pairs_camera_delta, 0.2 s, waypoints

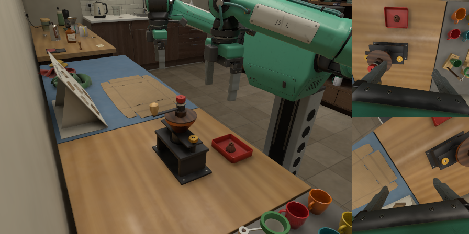R -62 -213 939, 0 88 48, 18 47 -86, 110. L 117 -79 655, -1 88 48, 36 45 -82, 110. Base. Camera 568, 1 -88 -48

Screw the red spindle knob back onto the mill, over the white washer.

done
